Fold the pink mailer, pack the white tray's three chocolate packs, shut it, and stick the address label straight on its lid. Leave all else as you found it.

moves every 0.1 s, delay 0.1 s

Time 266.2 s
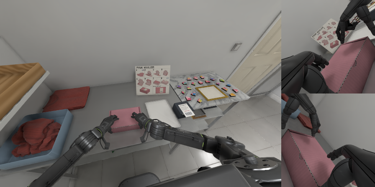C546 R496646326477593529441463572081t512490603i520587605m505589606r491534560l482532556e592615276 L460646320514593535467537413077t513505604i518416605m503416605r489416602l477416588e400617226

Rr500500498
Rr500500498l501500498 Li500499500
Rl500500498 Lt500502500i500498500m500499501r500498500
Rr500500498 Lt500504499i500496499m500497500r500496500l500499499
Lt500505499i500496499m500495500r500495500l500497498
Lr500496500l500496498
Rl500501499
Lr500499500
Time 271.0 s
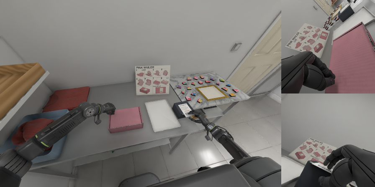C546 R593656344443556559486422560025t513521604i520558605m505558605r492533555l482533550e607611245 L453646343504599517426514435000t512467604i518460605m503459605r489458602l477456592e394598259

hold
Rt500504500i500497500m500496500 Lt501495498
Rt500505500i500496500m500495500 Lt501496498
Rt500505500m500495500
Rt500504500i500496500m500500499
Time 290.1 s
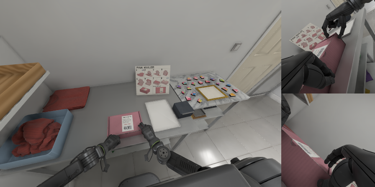C546 R503655321465570562465429561036t513515604i520564605m505564606r492534556l482533550e589625243 L467663302516596522447527420000t512465605i518458605m503459605r489458602l477457592e393610227

R499507511 L503471512499506505500
R500509503 L509461510499508507500
R501510498 L515460517499508508500
R501507498 L521469529498508507500
L525479538498508507500i501500500
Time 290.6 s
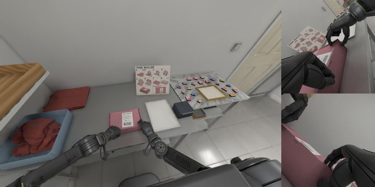C546 R502658325466570562466429562036t513515604i520564605m505564606r492534556l482533550e587626244 L468652309511597520439523424000t512467605i517459605m503459605r489458602l477456592e391607236

R501503500m500498499 L529490544498509507500
Ri500499500 L530497543498508507500
L523500532499506505500t500496499
Ri500498500m500496500 L513500516500503503500t500497499
hold
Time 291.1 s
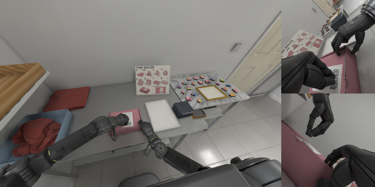C546 R502659325466570563466429561038t513515604i520565605m505566605r492534556l482533550e586626244 L479648325503599516428514431000t512466605i518459605m503459605r489458602l477456592e401607258

Rm500495500 L501499500
hold
Ri500497500 Lt501496499
Rm500494499
hold
Rm500494499
Rm499493499
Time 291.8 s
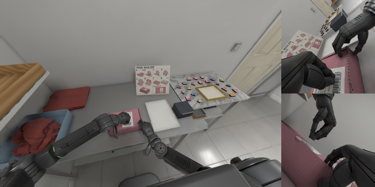C546 R502659325466570563466429561037t513515604i520564605m505565605r492534556l482533550e587626244 L480648326503598517428514432000t512466605i518459605m503459605r489458602l477456592e402608258

hold
Ri499497499
Rm500492499
hold
hold
hold
Ri500498500m499492499
Rm499491499
hold
hold
Ri500498500
hold
Rm500491498
hold
Ri499499500m500490498
hold
Ri500499501
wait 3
Ri500499499m499490497
L500500499
R500504499 L499504498
R501506500m499489497 L499511497
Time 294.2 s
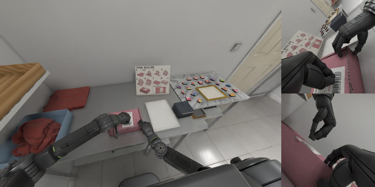C546 R502658325466570563466428561036t513515604i520563605m505564605r492534556l482533550e587626244 L480648326503598517428514432000t512466605i518459605m503459605r489458602l477456592e402608258

L498516497
R501506500 L498519497
Rm500488498 L497515506t501496499
L496509518e503496511
L495505529t501496499i499502500
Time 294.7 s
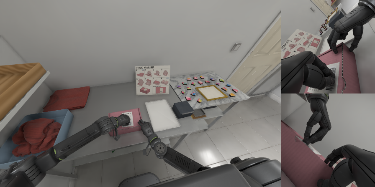C545 R502659326466569563466428561037t513515604i520564605m505566606r492534556l482533550e586626245 L479653328503598517428514432000t513465605i518458605m503459605r489458602l477456592e402609259

R500505501498500499500m500487497 L494505537t500493498i499503499m500501499
Rm500486497 L493505539t500491497i499506498m500502499
L493505539t500490496i499508497
Rm499486496 L494504537t500493497i499507497
Ri500497500m499485496 L495504537
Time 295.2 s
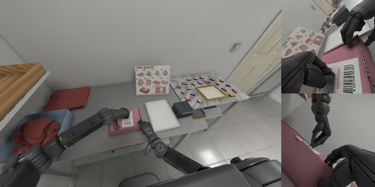C545 R502659326466570563466428561038t513515604i520564605m505566606r492534556l482533550e586626245 L477653342503598517428514432000t513462603i518457606m503460605r489458602l477456592e406605267

L503504531t501491496i499507497m501502499
Rm500484496 L515505521i499507497
L520505504
L518505486i499507498
L512506473
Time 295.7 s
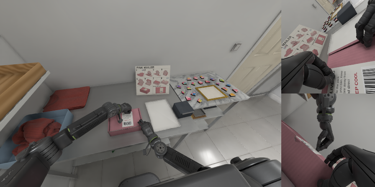C545 R502659326466570563466428561037t513515604i520564605m506565605r492534556l482533550e586626244 L481652348503598517428514432000t512462603i518458605m504460605r489458602l477456592e411605272

Rm499484496 L508506465
L506506463t502491497
L506505462t502493498
L505505463i498506498m500501499
L505505464t501496499i498505498
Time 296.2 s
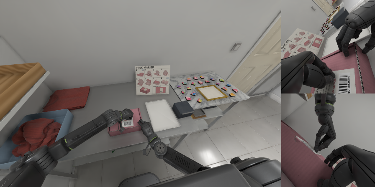C545 R502658326466570563466428561036t513515604i520563605m505564605r492534556l482533550e586626245 L484653334503598518428515432000t512461603i519457606m504459605r489458602l477456592e408609263

Rm500484496 L495505471t502495498
L483504479i499507498
L472504487t502494498
Ri499498499 L466504492t502493497i499508497e474484486
Rm499483495 L469504503t502492497m500503499e481484494
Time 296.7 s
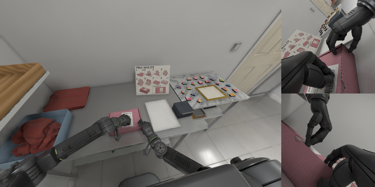C545 R502658326466570563466428561037t513515604i520563605m506565605r492534556l482533550e586626245 L477653325504598518428515432000t512461603i518455606m504459605r489458602l477456592e400608256

L477504515
Ri500499500 L485504527
L490503534
L492503537
Rm499482495 L493504538
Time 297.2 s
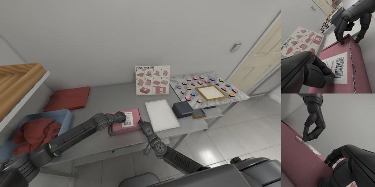C545 R502659326466570563466428561037t513515604i520563605m505565605r492534556l482533550e586626245 L471653334504598517428515432000t511461603i517458606m503459605r489458602l477456592e399604261

L493504538
L493503538
L492496528500498500500t502495498i500505498m500500499r500499500l500498500
L492486513501496500500t502498500i500502499l500499500
R502499498 L486478493502495499500t501508501i500495500m500493501r500493500l500495500
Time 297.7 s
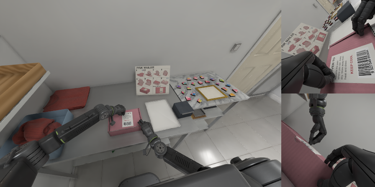C545 R502659326466570563466428561036t513515604i520563605m505564605r492534556l482533550e586626244 L468652346503599517429514431000t512461603i518456606m503458605r489457602l477455592e403601267

R503488496t500499500i500500501 L478474475503494498500t501509502i500494500m500493501
R507478496 L469476460503494498500t501509501m500493500r500494500l500496500
R513470498i500501500m500488496 L463479451503494498500i500496500l500497500
R521467503t500498500i500503500m500507502 L460481446502494498500t500504500i500496500m500496500r500496500l500495500
R528466508t500502500i500499499m501512504 L459482445502494498500t500509500i500491500m500491500r500492500l500490500
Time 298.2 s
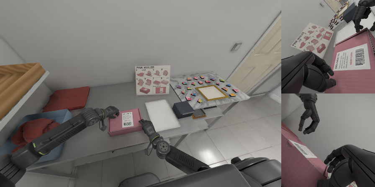C546 R506650325466571562466429562030t513514604i520564605m505549601r492534556l482533550e592623245 L456642332504598522436519426009t513471605i518450606m503450605r489449602l477449592e389597251

R535467513t500497500i500504500m500518504 L468487457501495498500t500514500i500487500m500486500r500487500l500490500
R538468515 L481492474t500516500i500485500m500488500r501489500l500486500
R531475513 L493497489m500490500r500490500l500488500
R519485508i500501500m500503500 Lm500494500r500494500
Lr500496500
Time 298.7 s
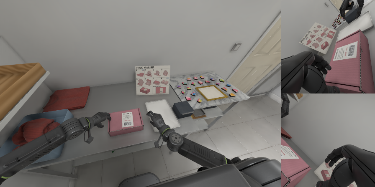C546 R518639330466571562466430562044t513511604i520568605m505567605r492534556l482533550e605613250 L448639321505597523439521423043t513489605i518433606m503434605r489434602l477431592e381591239

hold
hold
hold
hold
hold
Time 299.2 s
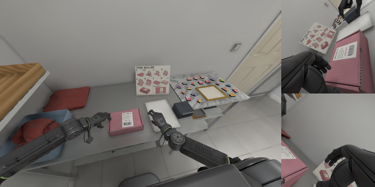C546 R519639330466571562466429562044t513511604i520568605m505568605r492534556l482533550e606612250 L448639321505597523439521423045t513489605i518432606m503432605r490432602l477430592e382591239

hold
hold
hold
hold
hold
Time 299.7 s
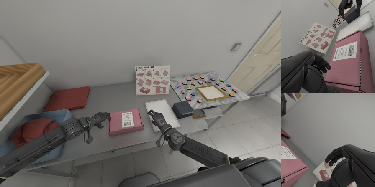C546 R519639330466571562466429562044t513511604i520568605m505568605r492534556l482533550e606612250 L448639321505597523439521423045t513489605i518432606m503432605r490432602l477430592e382591239

done
